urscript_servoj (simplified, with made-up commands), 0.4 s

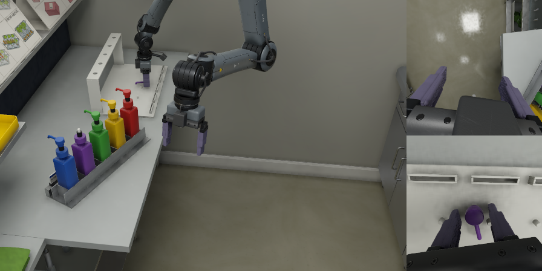R joints -40 7 39 57 -31 -23 18, -101 -474 32, 0 0 -100, 55 83 0, 48. L joints -18 3 9 124 20 -98 -2, 343 352 359, 16 7 -99, 42 -91 0, 94. Torso joints 776. Base. Camera 1007 1179 1183, -53 -60 -60, -75 66 1
right: servoj([-0.6985, 0.1209, 0.6787, 0.9897, -0.5413, -0.4021, 0.3201])
right: rq_move(124)
left: servoj([-0.3089, 0.0577, 0.1584, 2.1677, 0.3564, -1.7139, -0.0387])
left: rq_move(0)
set_torso([0.776])
set_base([0.000, 0.000, 0.0000])

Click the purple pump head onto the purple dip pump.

right: servoj([-0.6978, 0.1204, 0.6799, 0.9897, -0.5417, -0.4027, 0.3222])
right: rq_move(241)
